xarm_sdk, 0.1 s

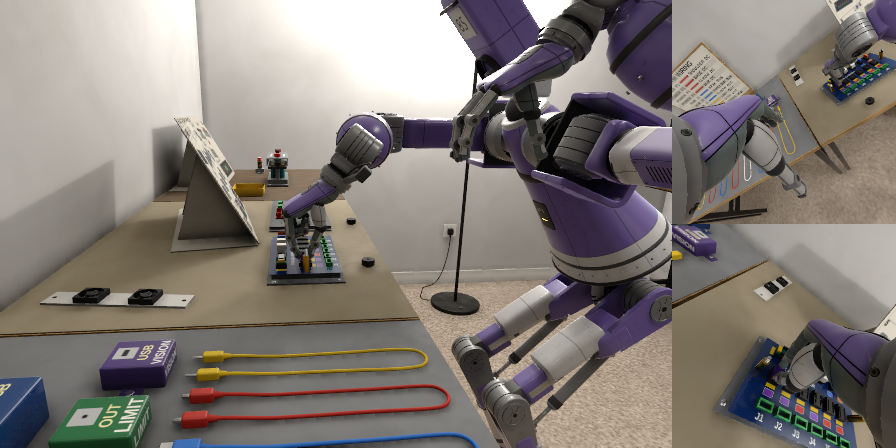R 608 143 45, 0 0 -100, 100 -2 0, 1, tips 15 36 124, 16 57 126, 6 45 63, -10 43 56. L 348 367 259, 0 0 -100, -100 0 0, 96, tips 15 12 123, 21 -106 124, 4 -106 125, -13 -107 122. Base. Camera 633 942 317, -10 -96 -26, -99 10 1
right.set_servo_cartesian([607.9, 142.8, 45.2, -179.9, 0.0, 89.1])
right.set_gripper_position(5)
right.move_thumb(14.5, 35.5, 123.6)
right.move_index(15.9, 57.0, 125.6)
right.move_middle(6.4, 45.1, 62.5)
right.move_ring(-10.1, 43.2, 56.0)
left.set_servo_cartesian([348.2, 367.4, 259.0, 179.9, 0.1, -90.1])
left.set_gripper_position(850)
left.move_thumb(15.1, 12.3, 123.0)
left.move_index(21.1, -105.7, 124.2)
left.move_middle(3.9, -106.4, 125.1)
left.move_ring(-12.5, -106.9, 121.5)
base.move(0.0, 0.0, 0.0)

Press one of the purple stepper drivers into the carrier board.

right.set_servo_cartesian([608.0, 142.8, 46.9, -180.0, 0.0, 89.1])
right.set_gripper_position(0)
right.move_thumb(16.0, 42.4, 121.2)
right.move_index(17.4, 48.9, 122.6)
right.move_middle(6.4, 45.1, 62.3)
right.move_ring(-10.1, 43.2, 55.9)
left.set_servo_cartesian([348.5, 367.2, 259.2, 179.9, 0.1, -90.1])
left.move_thumb(15.1, 12.0, 123.1)
left.move_middle(4.0, -106.5, 125.0)
base.move(0.0, 0.1, 0.0)
